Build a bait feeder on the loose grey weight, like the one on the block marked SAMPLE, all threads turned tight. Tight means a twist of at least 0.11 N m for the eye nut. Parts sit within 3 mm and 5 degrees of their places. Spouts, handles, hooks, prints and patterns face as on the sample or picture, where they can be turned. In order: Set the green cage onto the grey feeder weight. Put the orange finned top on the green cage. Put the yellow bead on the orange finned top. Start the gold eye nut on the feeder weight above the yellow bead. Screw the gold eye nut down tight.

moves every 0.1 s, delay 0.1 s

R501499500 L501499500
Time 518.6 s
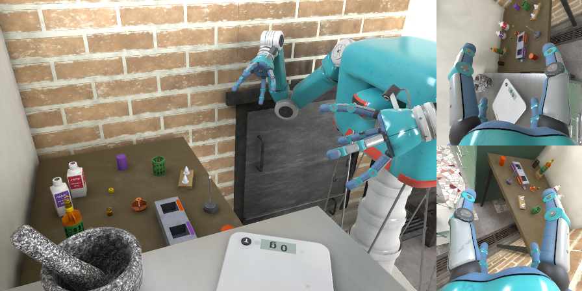C527 R530587519465559427418518554126t500427623i572500623m500572623r428500623e571622574 L554570385416546529544526586126t500573623i573500623m500427623r427500623e659545329

B502500504
B508500515
R499499500 L499499500 B515500531
R498499499 L499500499 B521501545
L500499499 B527502557
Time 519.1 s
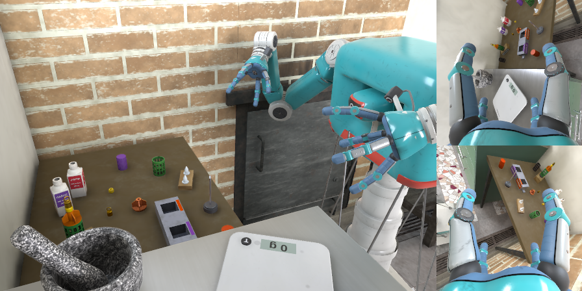C527 R521587509471559425414518548126t500427623i572500623m500572623r428500623e558622568 L556570378414546523537526589126t500573623i573500623m500427623r427500623e665545330

R500499499 Le502497501 B532503564
L500499499 B536505567
B537505567
R500499500 B536506561
L500499500 B534508551
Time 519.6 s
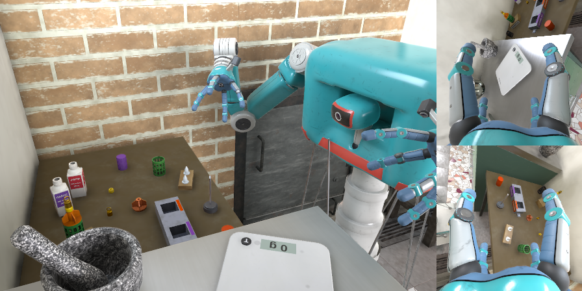C527 R497587471493559420404518521126t500427623i572500623m500572623r428500623e515622537 L567569355411546497511526596126t500573623i573500623m500427623r427500623e685544340

B530510541
B525511529
B519512516
R501499502 L499498501 B513513502
hold
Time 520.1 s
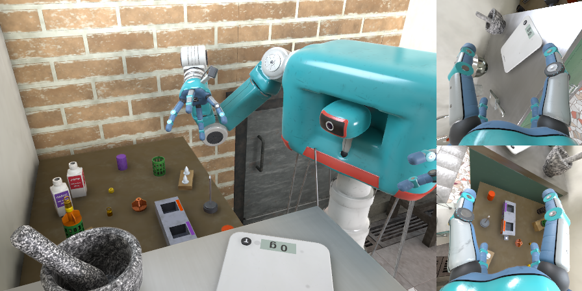C527 R486588447506559420402518506126t500427623i572500623m500572623r428500623e495622516 L573570343413546484496526596126t500573623i573500623m500427623r427500623e693544346

hold
hold
hold
hold
hold
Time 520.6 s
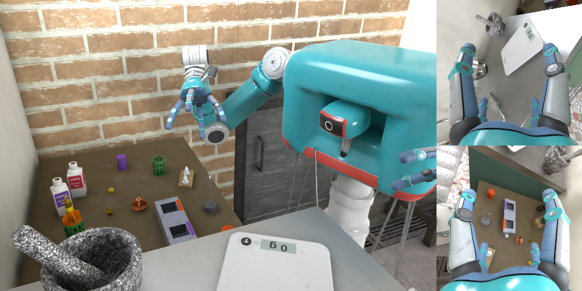C527 R487588450504559419402518509126t500427623i572500623m500572623r428500623e497622518 L571570344412546486498526596126t500573623i573500623m500427623r427500623e690544344

B500500500
hold
hold
L499499500502500501500
L499499500504500501500
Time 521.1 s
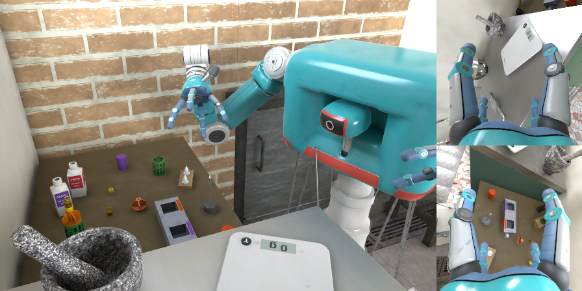C527 R487588450504559419402518509126t500427623i572500623m500572623r428500623e497622519 L571570344412545486498525597126t500573623i573500623m500427623r427500623e691544345

L502498502505499502500
L501498502505499502500e502506499
L500498502506499502500
L500498502508499503500
L500498504510499504500e502510499
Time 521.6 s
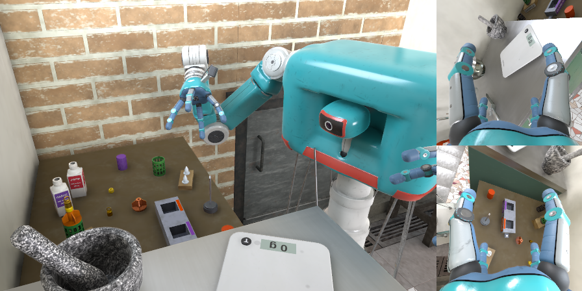C527 R487588450504559419402518509126t500427623i572500623m500572623r428500623e497622518 L571569345410543490496514599126t500573623i573500623m500427623r427500623e691546344

L499497504511500504500e502512498
L498496504512500505500e501512498
L498496505513499505500e501511498
L498495507514500506500e501512498
L497494507516501506500e500515497
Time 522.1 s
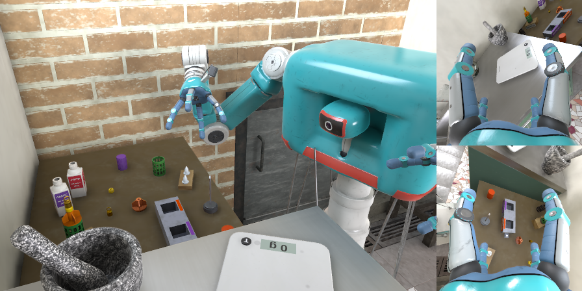C527 R487588450504559419402518509126t500427623i572500623m500572623r428500623e497622518 L570567348407536499495489599126t500573623i573500623m500427623r427500623e692553343

L495493507517501506500e498516495
L494493509518501506500e497514495
L493492511519502507500e495516494
L492491511520503507500e493520492
L491489512521504507500e491518491
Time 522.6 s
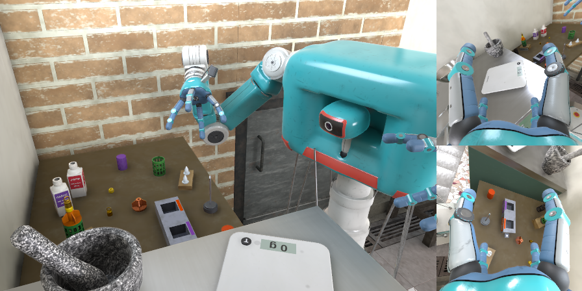C527 R487587450504559419402518509126t500427623i572500623m500572623r428500623e496622518 L566563353403522513501455589126t500573623i573500623m500427623r427500623e689562340

L491489514522505507500e489516492
L490488515523506506500e486519490
L488486516524507506500e484519488
L487486518524508505500e478516488
L487485520523509504500e476514488
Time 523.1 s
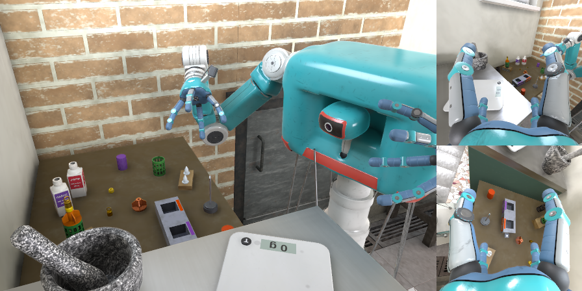C527 R487587450504559419402518509126t500427623i572500623m500572623r428500623e496622518 L560556361405502530517422560126t500573623i573500623m500427623r427500623e681571334

L487485522524510503500e474514487
L486485523524511501500e472512486
L485486525523512499500e469508486
L485486527522513498500e466505487
L486486528522513497500e466502488
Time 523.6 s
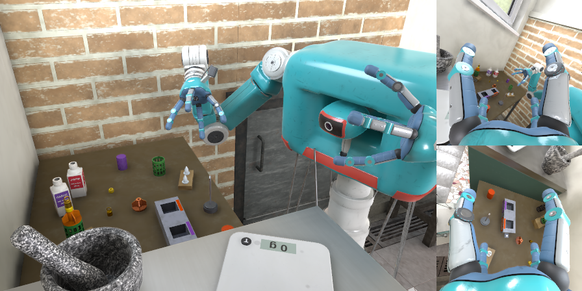C527 R487587450504559419402518509126t500427623i572500623m500572623r428500623e496622518 L552548375413484547526404514126t500573623i573500623m500427623r427500623e665576327

L485488530520513495500
L485490532519514493500
L486492533518514491500
L487495534516513489500
L487497535514512487500
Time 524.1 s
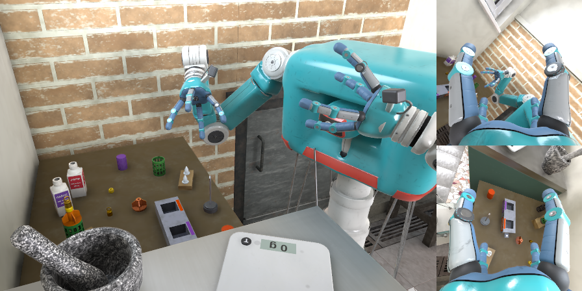C527 R487588450504559419402518509126t500427623i572500623m500572623r428500623e496622518 L544544393424477560509404474126t500573623i573500623m500427623r427500623e644572321

L487501535511511486500
L488504535509510485500
L490507534508509484500
L491510533506507483500
L492513531504506483500
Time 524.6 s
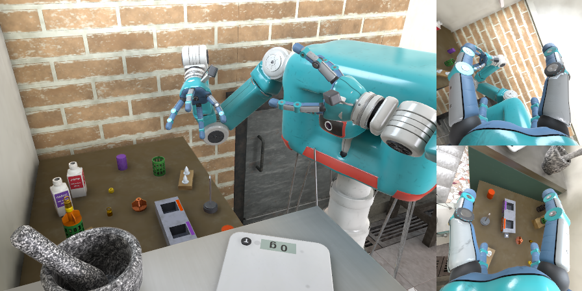C527 R487588450504559419402518509126t500427623i572500623m500572623r428500623e496622518 L538548412430486570475412459126t500573623i573500623m500427623r427500623e624558321

L493516527502504483500
L494519524500502483500
L494520520498501484500
L495521516497499484500
L495522512497497484500
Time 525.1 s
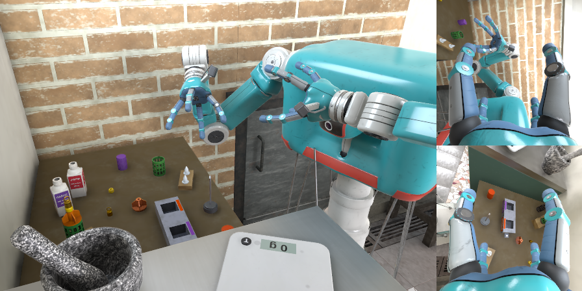C527 R487588450504559419402518509126t500427623i572500623m500572623r428500623e496622518 L534559424432508573448425460126t500573623i573500623m500427623r427500623e611541327

L496522508496496486500
L496522503495495487500
L496521499494494488500
L496519496494493489500e491469519
L496517494494493491500e493470519
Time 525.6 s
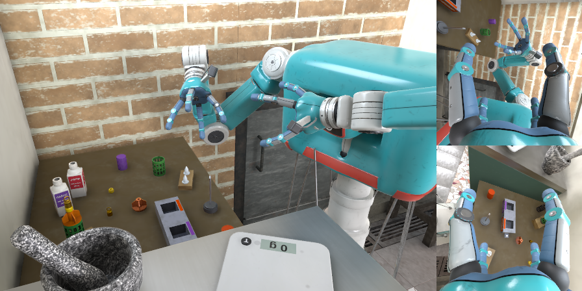C527 R487588450504559419402518509126t500427623i572500623m500572623r428500623e496622518 L531572425429531564435436459126t500573623i573500623m500427623r427500623e604526336

L497515492494493492500
L497513489494492493500
L497510488494492494500
L498509488495493495500
L498507489495494496500e499483514
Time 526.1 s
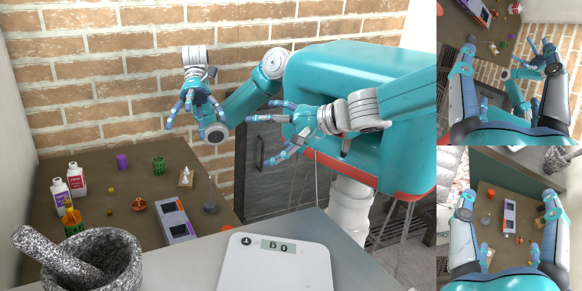C527 R487588450504559419402518509126t500427623i572500623m500572623r428500623e496622518 L529580418426546549433440456126t500573623i573500623m500427623r427500623e603515343

L499505489496494497500e499483514
L499503491496495497500e499487511
L500502492497496498500e500491508
L499501493498496499500
L500501496
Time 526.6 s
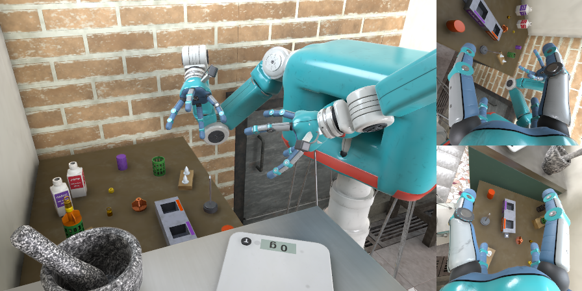C527 R487588450504559419402518509126t500427623i572500623m500572623r428500623e497622518 L528583413424552540434440454126t500573623i573500623m500427623r427500623e603508349

L500500499499499499500
hold
hold
hold
hold
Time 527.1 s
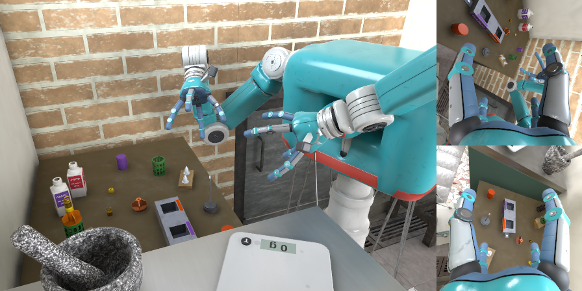C527 R487588450504559419402518509126t500427623i572500623m500572623r428500623e497622518 L528583413425553538434440454126t500573623i573500623m500427623r427500623e603507350

hold
L501498500
L501497501
hold
hold
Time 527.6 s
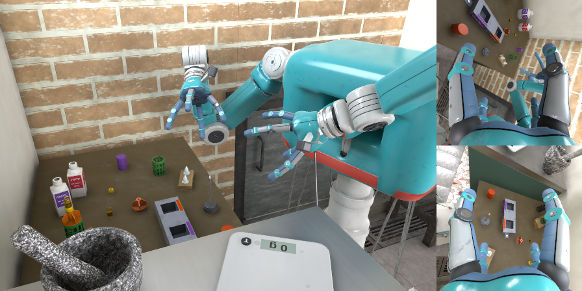C527 R487588450504559419402518509126t500427623i572500623m500572623r428500623e497622518 L528583413425553538434440454126t500573623i573500623m500427623r427500623e603507350

L501499500
hold
R500499501t500505500i495500500m500495500r505500500
R496501502501502499500t500512500i488500500m500488500r512500500e500499507
R491503505502504498500e499496515
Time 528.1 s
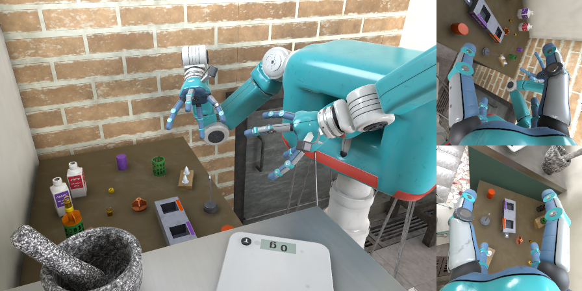C527 R486588450503560420402519510121t500432624i567500624m500567624r433500624e497621520 L528583413425553539434440454126t500573623i573500623m500427623r427500623e603507350

R483507508502507496500t500510499i490500499m500490499r510500499e499493526
R476510511503510494500t500507499i490500499m500490499r510500499e500489535
R472513514504513493500t500506500i489500500m500489500r511500500e501486537
R471515516504515492500t500505500i488500500m500488500r512500500e504491529
R473516517504516492500t500505500i487500500m500487500r513500500
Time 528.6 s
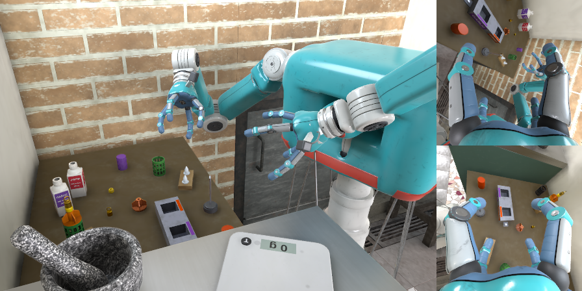C527 R473595457495565424409529531092t500445623i551500623m500551623r449500623e497616536 L528583413425553539434440454126t500573623i573500623m500427623r427500623e603507350

R477516518504516492500t500507500i488500500m500488500r512500500
R482517519503516493500t500508500i489500500m500490500r511500500
R485517520502516493500t500509500i495500500m500495500r505500500
R488516519502517494500t500509500i496500500m500496500r504500500
R489516519502517494500i499500500m500499500r501500500
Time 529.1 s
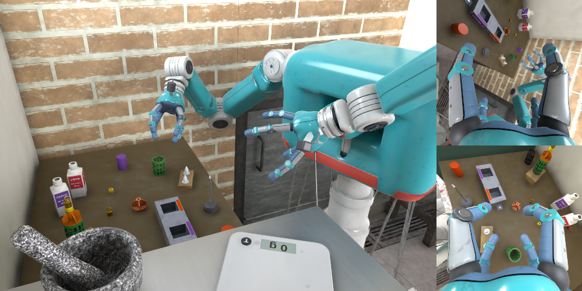C527 R462605467482571431428538558069t500457623i538500623m500539623r462500623e503618542 L528583413425553539434440454126t500573623i573500623m500427623r427500623e603507350

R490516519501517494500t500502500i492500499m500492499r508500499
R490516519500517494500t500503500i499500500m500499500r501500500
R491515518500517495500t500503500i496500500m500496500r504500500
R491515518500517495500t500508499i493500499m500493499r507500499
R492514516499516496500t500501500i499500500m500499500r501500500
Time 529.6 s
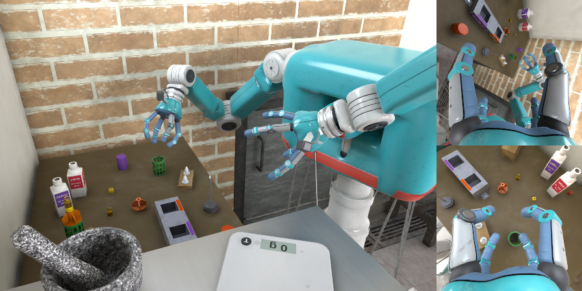C527 R456614477469574440455544578058t500463623i533500623m500534623r467500623e511623546 L528583413425553539434440454126t500573623i573500623m500427623r427500623e603507350

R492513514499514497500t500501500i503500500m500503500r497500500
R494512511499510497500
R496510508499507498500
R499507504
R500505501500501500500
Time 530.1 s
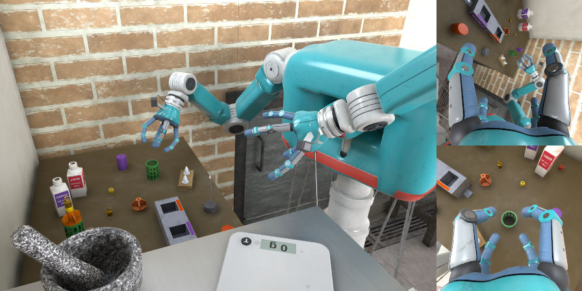C527 R453621483462574445471547583059t500463623i536500623m500536623r464500623e517626546 L528583413425553539434440454126t500573623i573500623m500427623r427500623e603507350

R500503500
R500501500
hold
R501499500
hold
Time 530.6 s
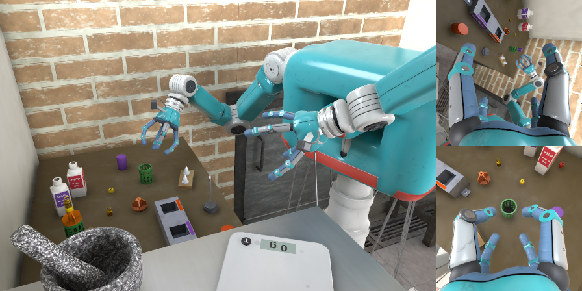C527 R453622482462574445471547583059t500464623i536500623m500536623r464500623e518626546 L528583413425553539434440454126t500573623i573500623m500427623r427500623e603507350

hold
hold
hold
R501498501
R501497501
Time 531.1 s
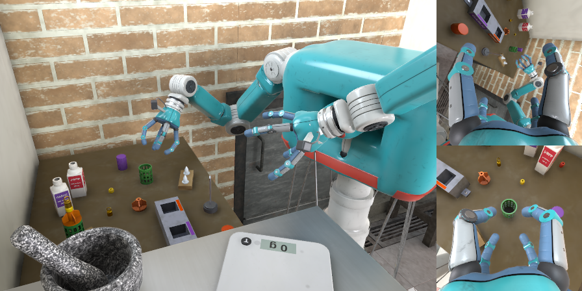C527 R453622483462574445471547583059t500464623i536500623m500536623r464500623e518626546 L528583413425553539434440454126t500573623i573500623m500427623r427500623e603507350

hold
hold
R500499499
R498498497500502500500
R496497494500505500500
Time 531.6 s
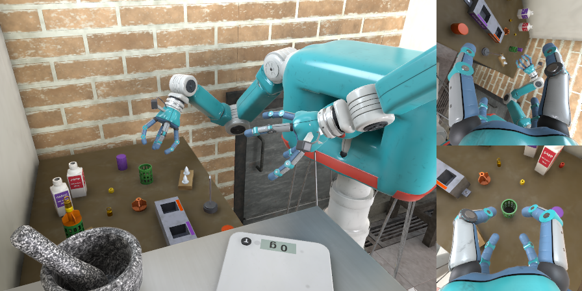C527 R453622482462574445472547584059t500464623i536500623m500536623r464500623e517626546 L528583413425553539434440454126t500573623i573500623m500427623r427500623e603507350

R493496489500508500500
R491495483500510501500
R488494481499512501500
R488495481499512501500
R491498486499509501500
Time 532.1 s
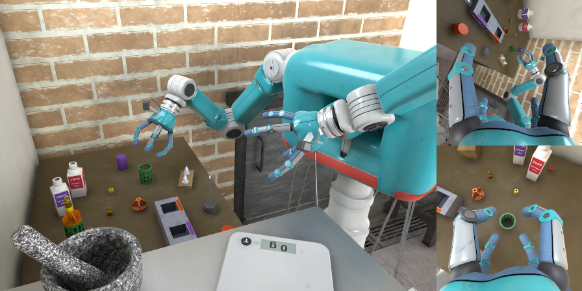C527 R447620473451573453488548587059t500464623i536500623m500536623r464500623e511627537 L528583413425553538434440454126t500573623i573500623m500427623r427500623e603507350

R495501491499506501500
R498503496
R500503499500501500500
R501502500
R500501500
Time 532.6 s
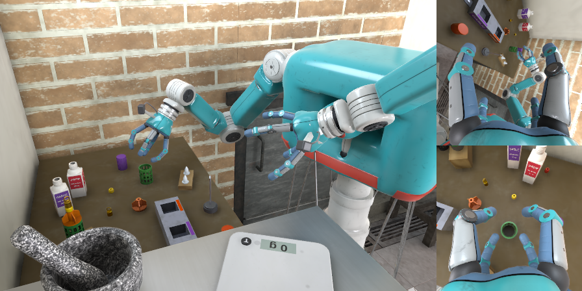C527 R445621471448573455493549587059t500464623i536500623m500536623r464500623e511628534 L528583413425553539434440454126t500573623i573500623m500427623r427500623e603507350

hold
hold
R501499501
hold
Ri499500500m500499500r501500500
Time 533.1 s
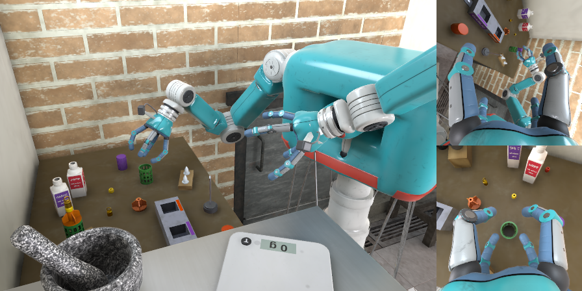C527 R445622471448573455493549587059t500464623i536500623m500536623r464500623e511629534 L528583413425553539434440454126t500573623i573500623m500427623r427500623e603507350

R501501501t500504499i494500499m500494499r506500499
R502506501t500500501i500500501m500500501r500500501
R503513502t500504499i495500499m500495499r505500499
R503519502t500499501i502500501m500502501r498500501
R502523501m500501500
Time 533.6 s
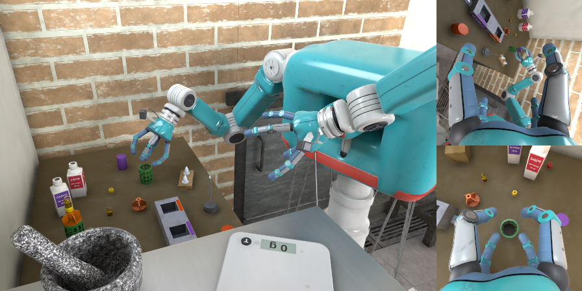C527 R446627471448573455493549587053t500466623i533500623m500533623r467500623e516631535 L528583413425553539434440454126t500573623i573500623m500427623r427500623e603507350

R501525501
R500520501
R501515500i501500500r499500500
R501509500
R500504501
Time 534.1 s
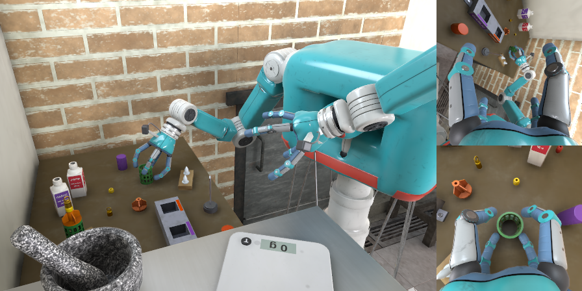C527 R446638471448573455493549587057t500464624i535500624m500535623r465500623e522634535 L528583413425553539434440454126t500573623i573500623m500427623r427500623e603507350

hold
R501499500
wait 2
Rt500505500i495500500m500496500r505500500
Rt500506500i494500500m500495500r506500500
Rt500506500
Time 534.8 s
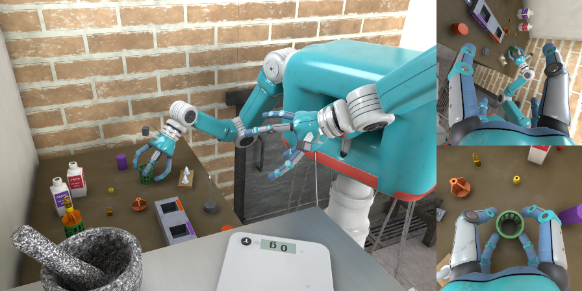C527 R446638472448573455493549587051t500468624i532500623m500533623r468500623e523634535 L528583413425553539434440454126t500573623i573500623m500427623r427500623e603507350

Rt500506500i494500500m500495500r506500500
Rt500506500i494500500m500495500r506500500
Rt500506500i494500500m500495500r506500500
Rt500503499i496500499m500498500r503500499
Rt500506498i491500497m500493498r508500497
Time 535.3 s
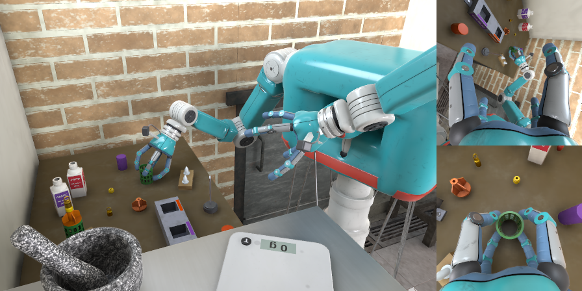C527 R446638472448573455493549587043t500473624i529500624m500529624r472500624e523634535 L528583413425553539434440454126t500573623i573500623m500427623r427500623e603507350

Rt500509496i486500495m500487496r513500495
Rt500510496i485500494m500486495r515500494
hold
R500497500m500487495
R500493500501498500500
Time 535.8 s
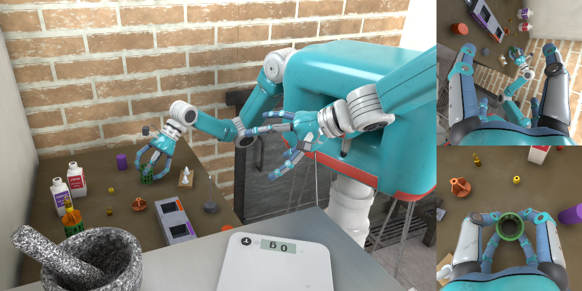C527 R446638472448573455493549587039t500475623i527500623m500528623r473500623e522634535 L528583413425553539434440454126t500573623i573500623m500427623r427500623e603507350

R500485500502496500500
R500478500503493499500
R502472499504489498500
R505471497505486497500
R511474492506484497500e473481503
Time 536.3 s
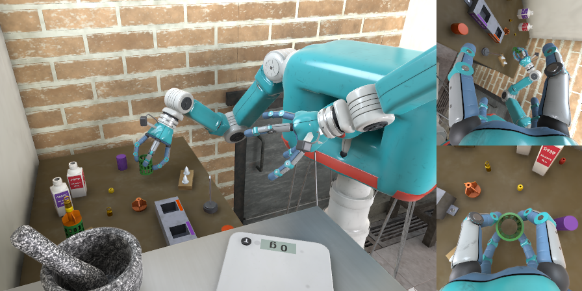C527 R448627471458577452479543588039t500475623i527500623m500527623r473500623e511627537 L528583413425553539434440454126t500573623i573500623m500427623r427500623e603507350

R517478488505484497500
R523483484504483498500
R526486482504483498500e483487500
R526487481503483498500e482483504
R526488481502483498500e482481505
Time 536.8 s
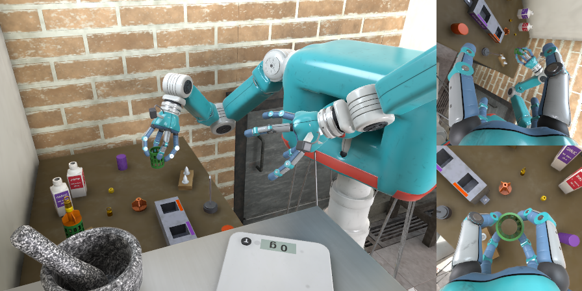C527 R460618462477583449454537581039t500475623i527500623m500527623r473500623e500619537 L528583413425553539434440454126t500573623i573500623m500427623r427500623e603507350

R527488481501482498500e483482503
R527488481500482497500e485488495
R527487481499482498500e487490491
R527487481499483498500e486486494
R526488481498483498500e487488491
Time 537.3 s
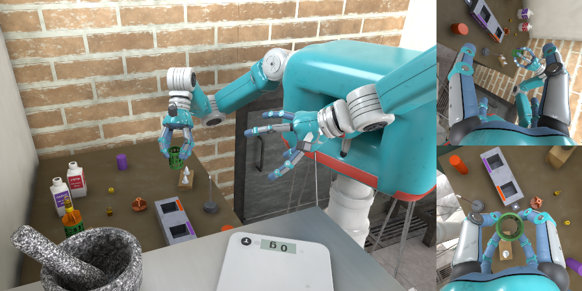C527 R475612451498584445431539561039t500475623i527500623m500527623r473500623e492611535 L528583413425553539434440454126t500573623i573500623m500427623r427500623e603507350

R526489481497483499500t500508497i487501496m499487495r514501495
R527488480497483499500
R527488481496483499500
R525489482496484499500i487501495r514501494
R522491484496486499500i487501495m499486494r514501494
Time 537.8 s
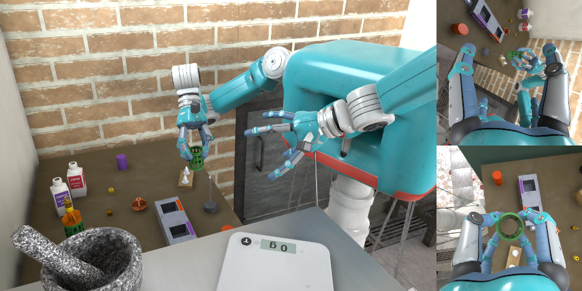C527 R490606440518580443416543534039t500475623i527500623m500527623r473500623e487610526 L528583413425553539434440454126t500573623i573500623m500427623r427500623e603507350

R517495488496489499500i487501495m499486494r514501494
R512499493497493499500i487501496m499487495r514501495
R506502497i487501496m499487495r514501495
R502503499499499500500i487501496m499487495r514501495
R500503500i487502496m499487495r514502495
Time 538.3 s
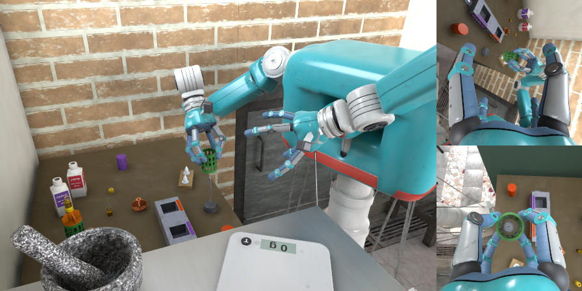C527 R496606436526577442413545521039t500475623i527500623m500527623r473500623e488611522 L528583413425553539434440454126t500573623i573500623m500427623r427500623e603507350

R500501501500500500500i487502496m499486495r514502495
Ri487502496m499486495r514502495
R501499500i487502495m499486494r514502495
Ri487502495m499486494r514502495
Ri487502495m499486494r514502495
R500499501i487502496m499486495r514502495
R501501501i487502496m499486495r514502495
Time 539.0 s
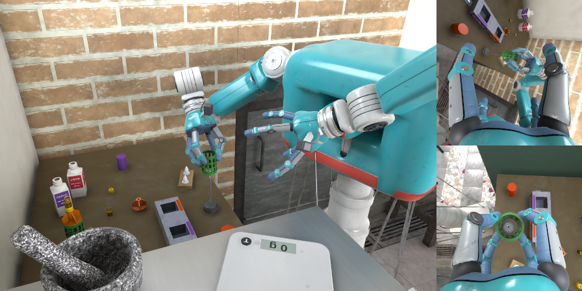C527 R496607436526577442413545521039t500475623i527500623m500527623r473500623e488612523 L528583413425553539434440454126t500573623i573500623m500427623r427500623e603507350

R502505500500500501500i488502496m499486495r514502495
R503512500i487502496m499486495r514502495
R503519501500500501500i487502496m499486495r514502495
R502526501499500501500i487502496m499486495r514502495
R501530500i487502496m499486495r514502495
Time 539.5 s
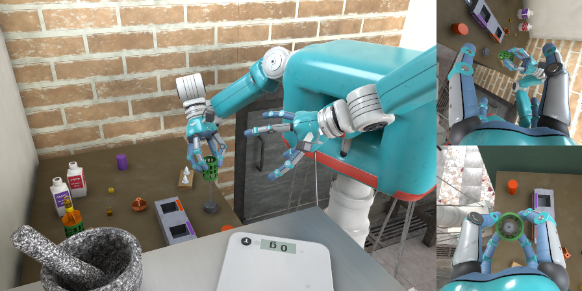C527 R496614436525577442413544521039t500475623i527500623m500527623r473500623e493616526 L528583413425553539434440454126t500573623i573500623m500427623r427500623e603507350

R500532500500500501500i487502496m499486495r514502495
R500531501i487502496m499486495r514502495
R501527501t500507497i487502496m499486495r514502495e515512506
R501521501i487502495m499486494r514502495e513510504
R500515501i487502496m499486495r514502495
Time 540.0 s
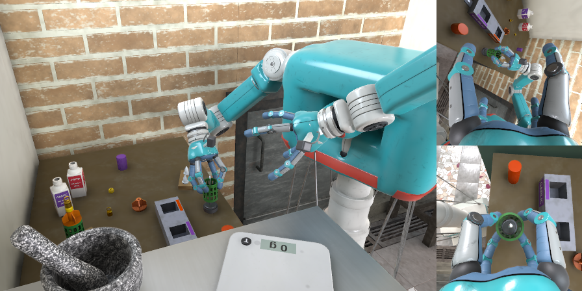C527 R497631436524577441412543521039t500475623i527500623m500527623r473500623e501622530 L528583413425553539434440454126t500573623i573500623m500427623r427500623e603507350

R500509501i488502496m499486495r514502495
R501505500i488502496m499486495r514502495
R501502500i488502496m499486495r514502495
Ri487502496m499486495r514502496
R500501501i487502496m499486495r514502496
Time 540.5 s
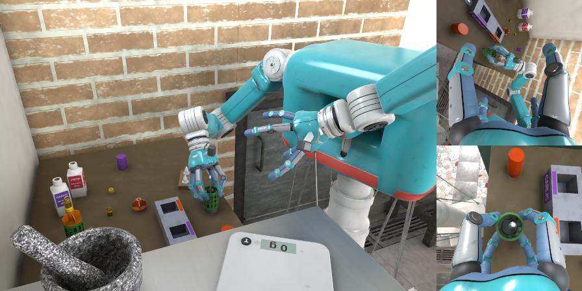C527 R496635436524577441412543521039t500475622i527500623m500527623r473500623e502623531 L528583413425553539434440454126t500573623i573500623m500427623r427500623e603507350

Ri487502496m499486495r514502495
Ri487502496m499486495r514502495
Rt500506498i490502497m499489496r510502496
R500501500501500499500t500502499i497501499m500496499r504501499
Rt500499500i501500500m500501500r499500500
Rt500498500i502500500m500502500r498500500
Rt500497500i503500500m500503500r496500500
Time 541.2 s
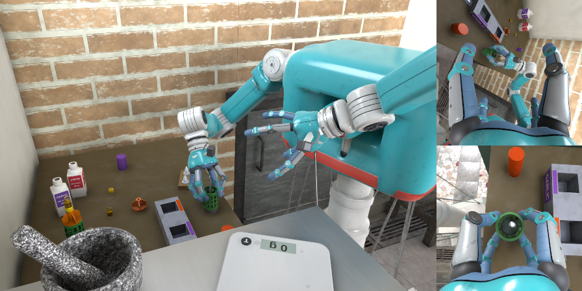C527 R496635436525577442413544521042t500473623i529500623m500528623r472500623e502623531 L528583413425553539434440454126t500573623i573500623m500427623r427500623e603507350

R501498500500500501500t500496500i504500500m500504500r495500500
R501493500t500494500i506500500m500507500r493500500
R501483501t500494500m500505500r495500500
R500473501
R500462500
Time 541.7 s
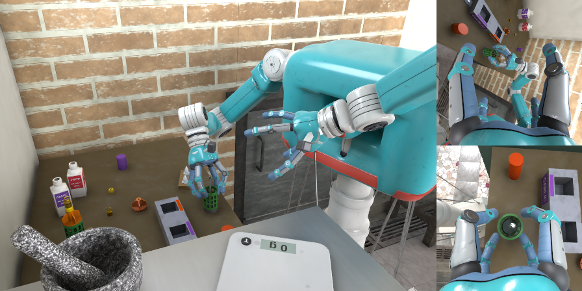C527 R496629436524578442412543521056t500466623i535500623m500535623r465500623e499621529 L528583413425553539434440454126t500573623i573500623m500427623r427500623e603507350

R500454499
R498452500
R494457500502501500500
R486471500506501501500
R477487500510502502500e478472492
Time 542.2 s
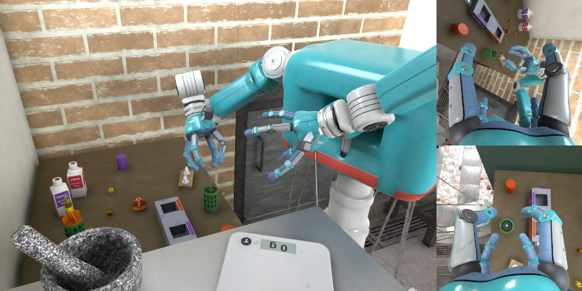C527 R493608436523580445412541524057t500465623i535500623m500535623r465500623e486610521 L528583413425553538434440454126t500573623i573500623m500427623r427500623e603507350

R466503501513503503500e480470497
R460514501515504504500e482469498
R457519501517505505500e484471495
R457520501517505506500e488479488
R458520501517505506500e489479484
